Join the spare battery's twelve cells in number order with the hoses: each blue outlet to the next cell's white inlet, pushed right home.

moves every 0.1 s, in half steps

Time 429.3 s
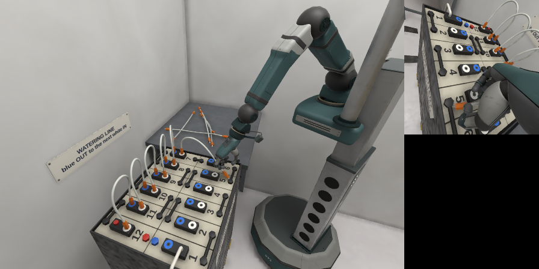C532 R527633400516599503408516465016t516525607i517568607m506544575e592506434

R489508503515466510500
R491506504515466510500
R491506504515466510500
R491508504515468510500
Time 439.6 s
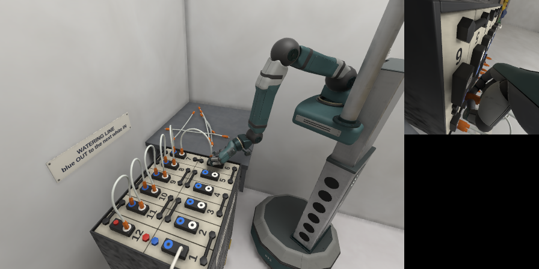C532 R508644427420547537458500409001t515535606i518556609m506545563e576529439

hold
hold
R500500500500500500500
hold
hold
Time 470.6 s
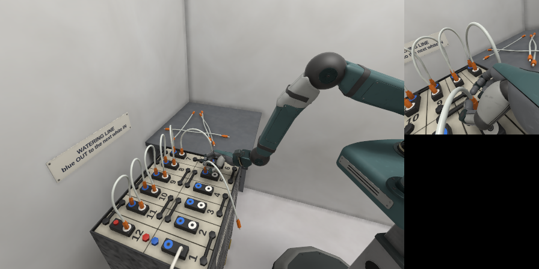C532 R502638406419549468463500593006t518531607i518559608m507544574e585532386

Ri500494500
Ri500494500
Rt500501499i500499499
R501500498t501509497i502493495m500500499
Rt502519492i504485489m500500497
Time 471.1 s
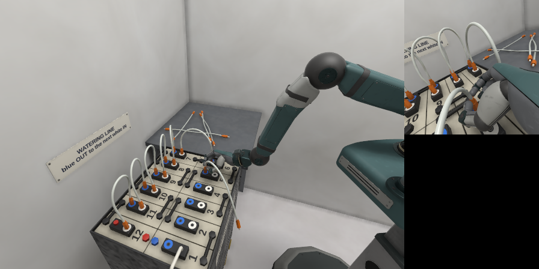C532 R502638406419549468463500593005t518530606i519557608m507544574e585532386

Rt503525486i505477482
Rt503522487i506476481m500500497
Rt503522486m500500497
Ri506476481m500500497
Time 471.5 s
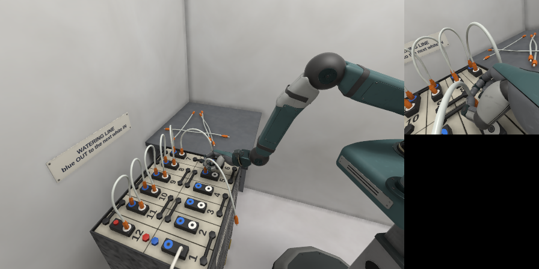C532 R502638406419549468463500593000t519538604i519555608m507544570e585532386

Rt502521486i506475480m500500497
Ri506474479m500500497
R502502501t503522485m500500497
Rt503522484i507473478m500500497
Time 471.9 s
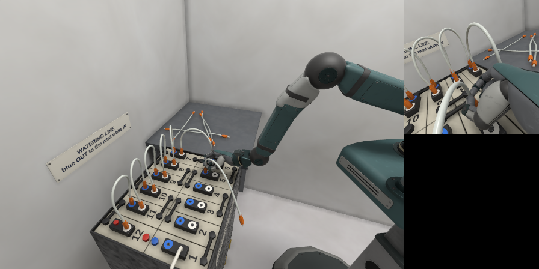C532 R502638406419549468463499593000t519539605i519555609m507544566e585532386

Rm500500497
R503506499m500501498
R503512499
R502518496498500499500m500501499
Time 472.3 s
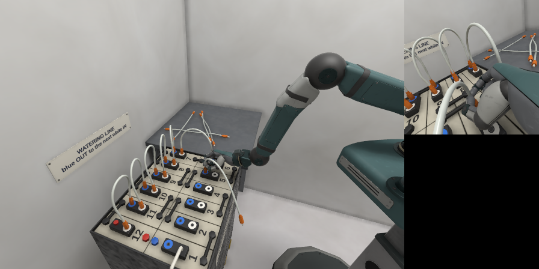C532 R502638406419549468463499593000t519539605i519555609m507545563e585532386

R505524496
R505530496
R506538494
R507542492
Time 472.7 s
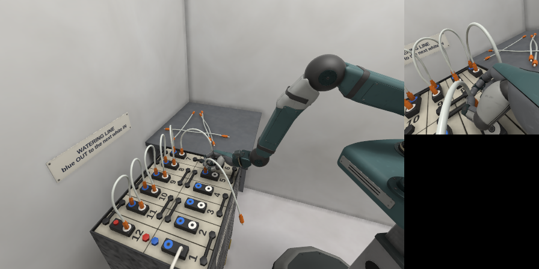C532 R501638406418548468463498593000t519538604i519555608m507545563e585534386

R508546493i506473479
Rt502522486i506473480
Rt502522487
hold
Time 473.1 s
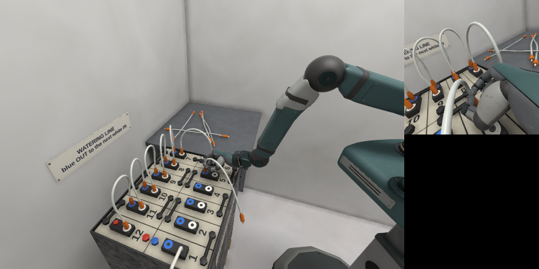C532 R501638406418548468463498593000t520539602i519555607m507545563e585534386

hold
R506530497
R504520500
R504518500
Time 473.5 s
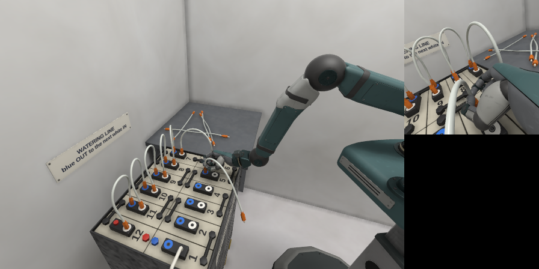C532 R501638406419549468463499593000t519538603i519555607m507545563e585533386

hold
R504526497
R505532496
R506540494
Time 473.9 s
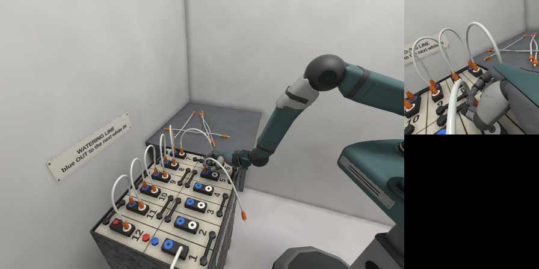C532 R501638406418548468463499593000t519538603i519555607m507545563e585534386

R506546494
R506546494
hold
hold
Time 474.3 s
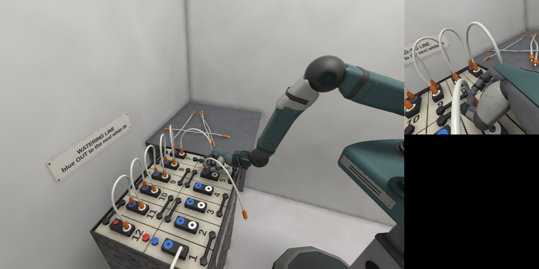C532 R501638406418548468463498593000t520538602i519555607m507545563e585534386

R504532497
R502520501
R500518500
hold
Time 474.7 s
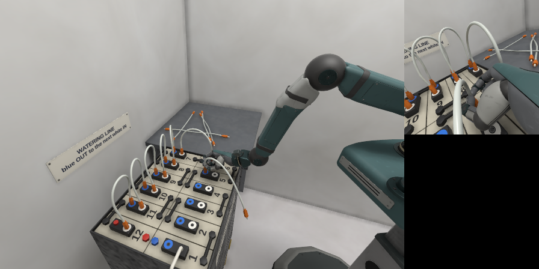C532 R501638406419549468463499593000t519538603i519554607m507545563e585533386

R504526497
R503532495
R503540495
R504546493
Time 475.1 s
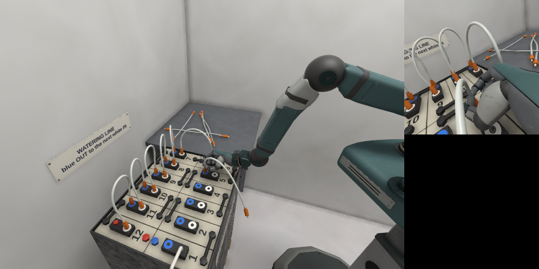C532 R501638406418548468463499593000t520538603i519555607m507545563e585534386

R506546494
R506546494i506474481
hold
hold
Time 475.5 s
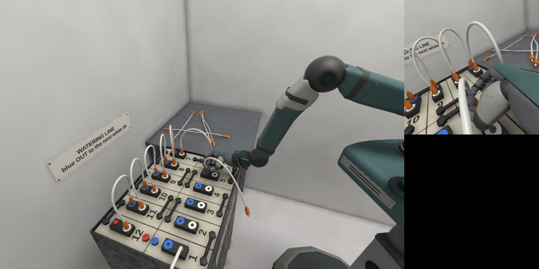C532 R501638406418548468463498593000t520538602i519555607m507545563e585534386

R504532500
R504520505
R503518504
hold
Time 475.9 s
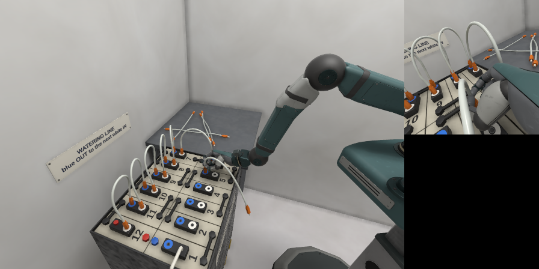C532 R501638406419549468463499593000t519538603i519554607m507545563e585533386

R503526499
R502534496t502523486i506474480
R503540495
R505546496
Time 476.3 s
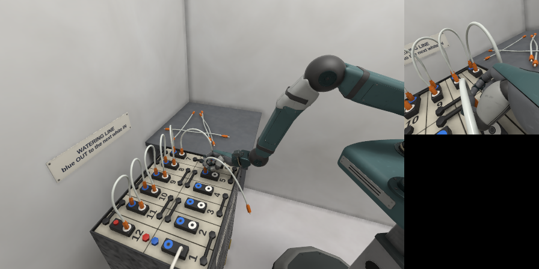C532 R501638406418548468463498593000t520538603i519554607m507545563e585534387

R505548496
hold
hold
R503524499
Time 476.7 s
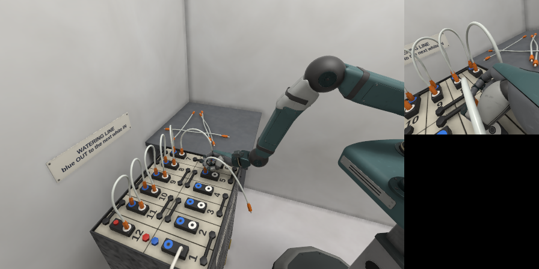C532 R501638406418548468463498593000t520538602i519554607m507545563e585535387

R500504500
R500500500
hold
R498502499t502523485i506474479
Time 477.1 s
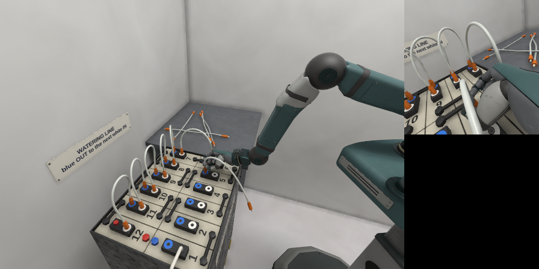C532 R501638406419550468463500593000t519538604i519554609m507545563e586532386

Ri506474478
R500500500500500500500t502524484
hold
hold
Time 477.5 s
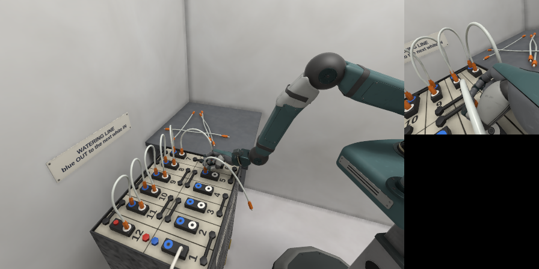C532 R501638406419550468463500593000t519538605i519554609m507545563e585532386

hold
hold
R498502499t502519489i505479483m500499502
Rt500505498i502495494m500499507
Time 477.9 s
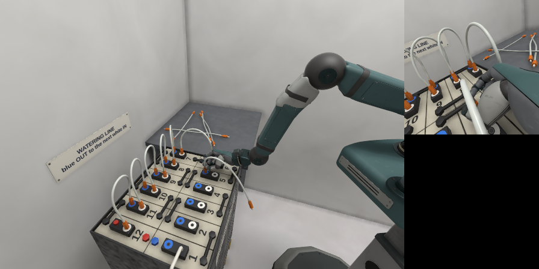C532 R501638406419549468463500593000t519538605i519554609m507545563e585532386

R496502498t498491501i499511498
Rt498488502i498514499m499500506
Rt498487503i497515499m499500506
Ri498507501
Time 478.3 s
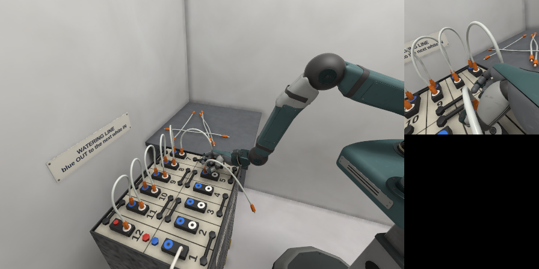C532 R501638406419549468463500593013t517527606i517567607m506544571e585533386

Rt500498500
Ri500499501
R504502502i500499500
R507502504
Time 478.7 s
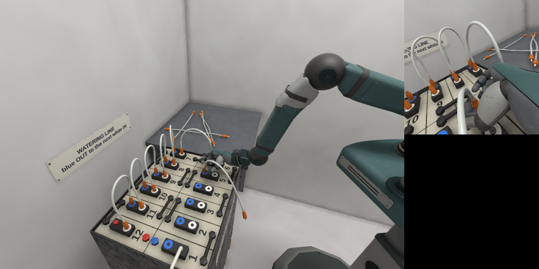C532 R501638406419550468463500593016t517525606i517569608m506544574e585533386

hold
hold
hold
hold
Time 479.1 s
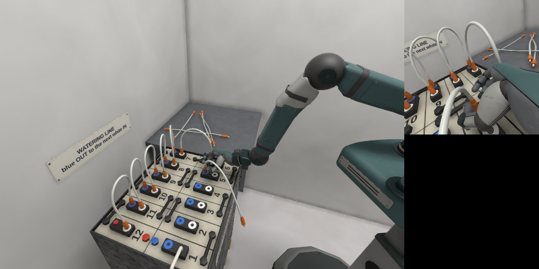C532 R501638407419550468463500593016t517525606i517569608m506544574e585533387

hold
R504498497t500505500i501495500
R505498496
Rt500504500i500495500
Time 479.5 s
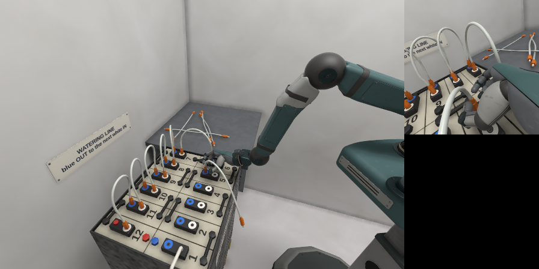C532 R502638406419550468463500593011t517528606i518565608m506544574e586532386

R501500498t500502500i500495500
Ri500495500
Rt500502500i501495500
Rt500503500i501494500
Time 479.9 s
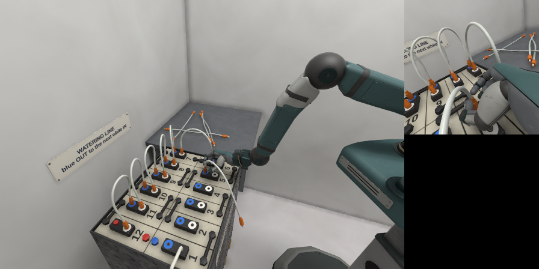C532 R502638406419550468463500593006t517531606i518560608m506544574e586532386

Rt500504500i501494500
Ri500494500
Rt500503500i500499499
Rt500503500
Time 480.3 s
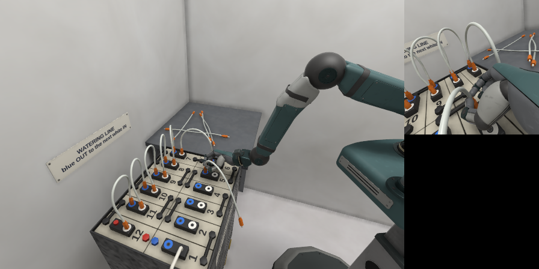C532 R502638406419549468463500593000t517535606i518556609m506544574e586532386

Rt500503500
Rt500503500
Rt500503500
Rt500503500
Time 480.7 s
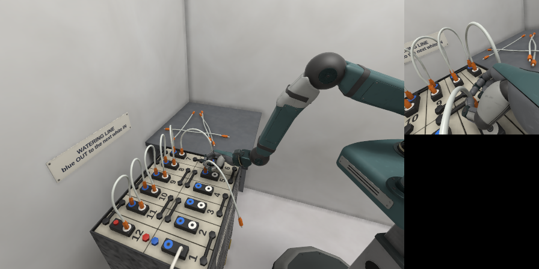C532 R502638406419550468463500593000t517537607i518558608m506544574e585532386

Rt501504497i501494497
Rt502514491i503485491m500500498
Rt503523483i505477483m500500497
Rt504526480i506475480
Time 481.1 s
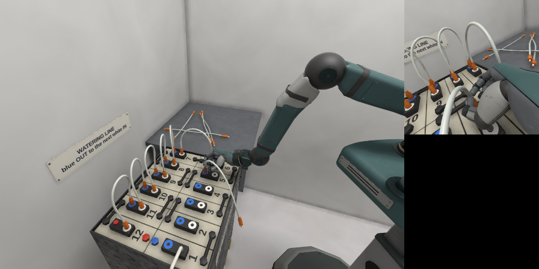C532 R502638406419549468463500593000t518538606i519557608m506544572e585532386

Rm500500497
Rm500500497
Rm500500497
Rm500500497
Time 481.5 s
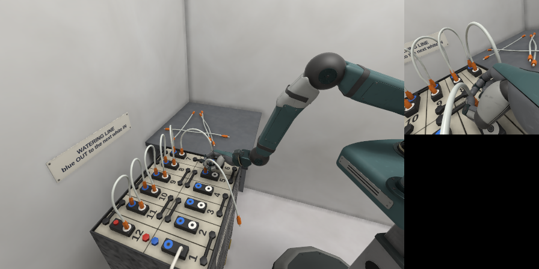C532 R502638406419549468463500593000t518539606i519556608m506544569e585532386

Ri506475480m500500497
R501500498m500500497
R499500497m500500497
Rm500500497
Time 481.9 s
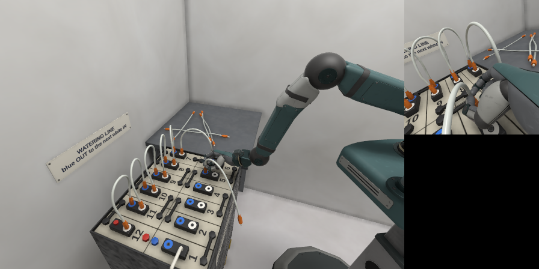C532 R502638406419549468463500593000t518539606i519556608m506544565e585532386

R499502497m500501498
R501506498
R501510498
R502516496
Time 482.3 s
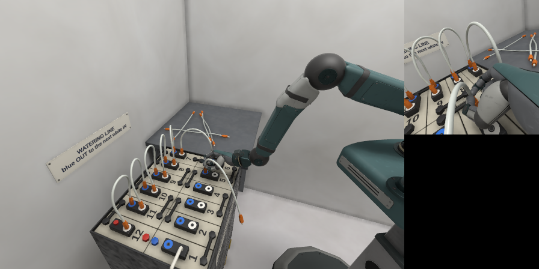C532 R501638406419549468463499593000t518540605i519556608m506545563e585533386

R502522496
R505528496i506475481
R506534494499500497500t504524482
R506536494
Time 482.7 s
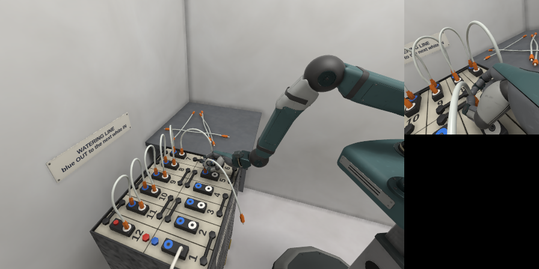C532 R501639405418548468463498593000t518540604i519557607m506545563e585534386

R507540492
Rt503524483
Rt503524484i505475483
hold
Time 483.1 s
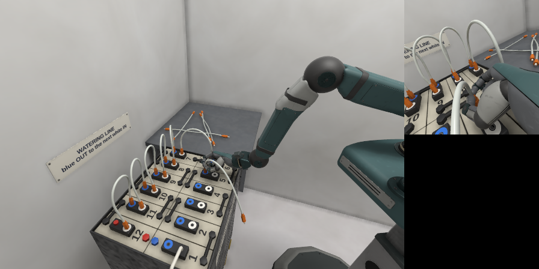C532 R501639405418548468463498593000t519540604i519557606m506545563e584535386

hold
R505526496
R500514496
R500514496
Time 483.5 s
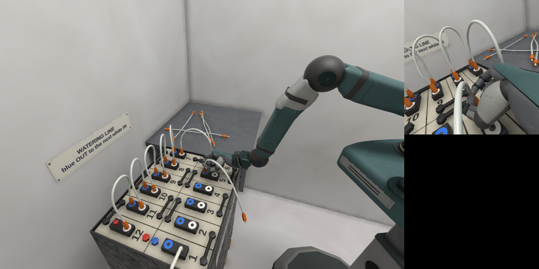C532 R501639405419549468462499593000t519540604i519557607m506545563e585534386

hold
R501524494498500499500
R502532492
R502538492
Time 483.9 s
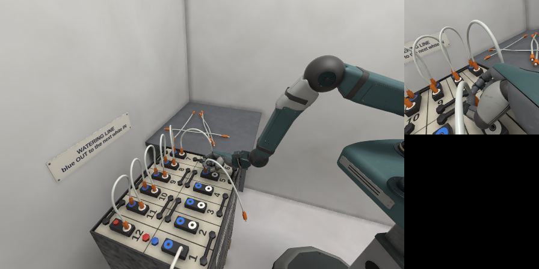C532 R501639405419549468463499593000t519540604i519557607m506545563e585534386

R503544490
hold
R505540491
hold
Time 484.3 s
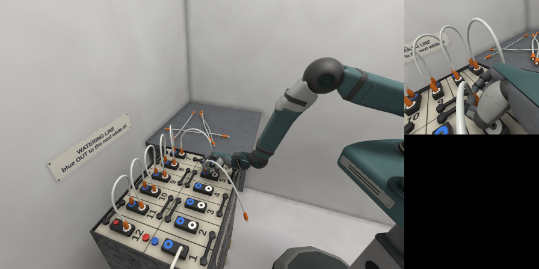C532 R501640405419548468462498593000t519540603i519557606m506545563e584535386

hold
R502524496
R499512497t503523486
R498510499
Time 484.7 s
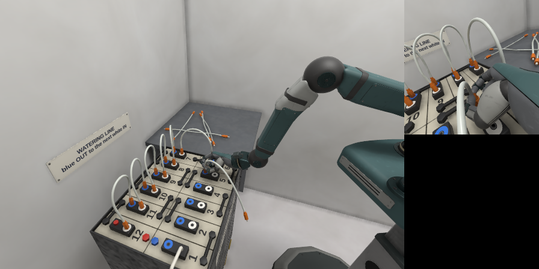C532 R500639405419549468462499593000t519540603i519557606m506545563e585535386

R499514497
R500522496t503524485
R501532494498500499500
R501540494
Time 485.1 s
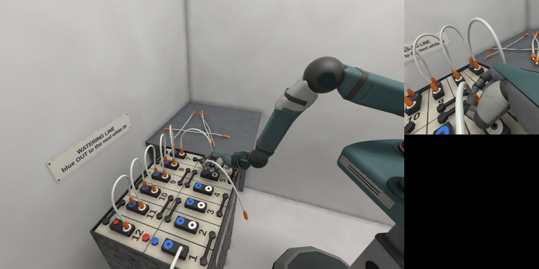C532 R500640405419549468462499593000t519540603i519557606m506545563e584535386

R502546492
hold
R504544493t503523486i505475485
hold
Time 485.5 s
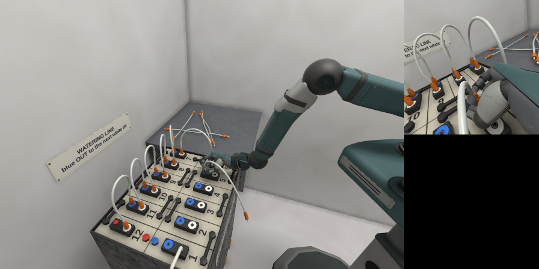C532 R500640405419548468462498592000t519540602i519557605m506545563e584536386

hold
R501524498
R499510502
R496510503
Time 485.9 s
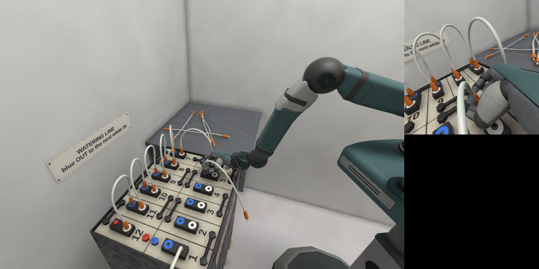C532 R500640405419550468462499593000t519540603i519556606m506545563e584535386

hold
R497522496t503524485
R498532495
R499542493
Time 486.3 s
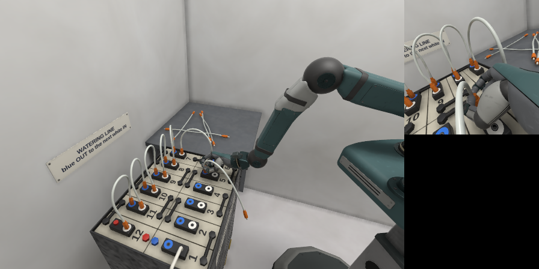C532 R500640405419549468462499593000t519540603i519557606m506545563e584536386

R500548491
R502548492
hold
Rt503523487i505476486
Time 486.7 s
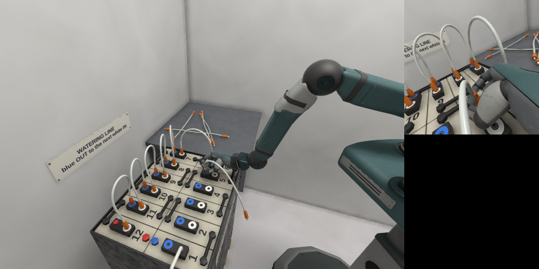C532 R500640405419548468462498592000t519540602i519556604m506545563e584537386

hold
R501540494
R502522496
R500504500
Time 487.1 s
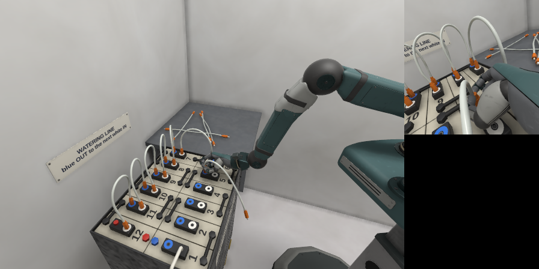C532 R500640405419549468462498592000t519540602i519556605m506545563e584536386

R498502499
hold
Rt503524484i505476483
hold
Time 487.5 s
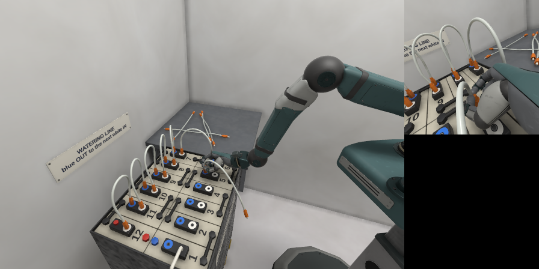C532 R500639405419549468462499593000t519539604i519556606m506545563e585534386

R499502502500500500500
hold
R497502501
R498504499
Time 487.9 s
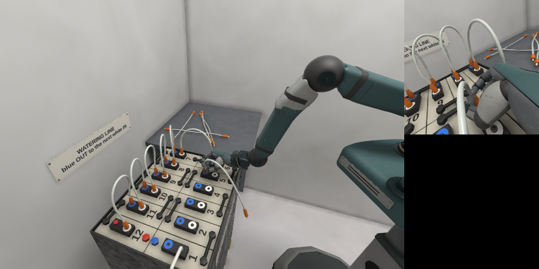C532 R500639405419550468462499593000t519539604i519556607m506545563e585534386

R500500500
hold
hold
hold
